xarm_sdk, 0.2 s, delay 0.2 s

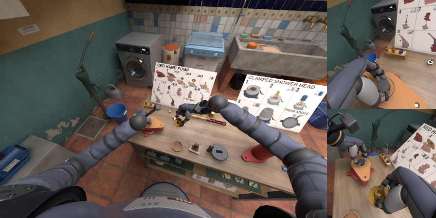R 472 -55 149, -24 31 -92, 79 61 0, 11, tips 15 28 124, 15 64 125, 6 45 62, -10 43 56, -22 42 51. L 502 131 89, 21 -26 -94, -81 -59 -2, 26, tips 15 -22 124, 24 -63 125, 6 -64 125, -10 -43 56, -22 -42 51. Base. Head 5 50. Camera 128 6 647, 64 5 -77, 8 -100 0
right.set_servo_cartesian([471.7, -54.5, 149.3, -180.0, -22.9, 127.4])
right.set_gripper_position(102)
right.move_thumb(14.7, 28.0, 124.4)
right.move_index(15.0, 64.2, 125.2)
right.move_middle(6.2, 44.7, 62.3)
right.move_ring(-9.7, 43.3, 56.2)
right.move_little(-22.0, 41.9, 50.7)
left.set_servo_cartesian([501.6, 130.6, 88.9, -179.1, -19.2, -53.9])
left.set_gripper_position(231)
left.move_thumb(15.0, -22.4, 124.1)
left.move_index(23.6, -62.6, 124.9)
left.move_middle(5.6, -64.4, 124.6)
left.move_ring(-10.4, -43.0, 56.2)
left.move_little(-22.0, -41.7, 51.2)
base.move(0.0, 0.0, 0.0)
head.move(4.6, 49.9)

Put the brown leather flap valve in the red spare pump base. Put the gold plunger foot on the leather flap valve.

right.set_servo_cartesian([471.5, -54.5, 150.0, -180.0, -22.8, 127.4])
right.set_gripper_position(0)
right.move_thumb(17.0, 49.8, 117.5)
right.move_index(18.8, 43.5, 117.3)
right.move_middle(6.2, 44.8, 62.3)
right.move_ring(-9.8, 43.5, 56.2)
right.move_little(-21.7, 41.9, 50.6)
left.set_servo_cartesian([500.7, 131.4, 68.3, -179.1, -19.1, -54.3])
left.set_gripper_position(100)
left.move_thumb(16.2, -43.4, 118.7)
left.move_index(21.9, -52.0, 121.2)
left.move_middle(5.8, -54.5, 120.3)
left.move_ring(-10.7, -42.5, 55.8)
left.move_little(-21.4, -41.1, 51.8)
head.move(4.7, 49.9)
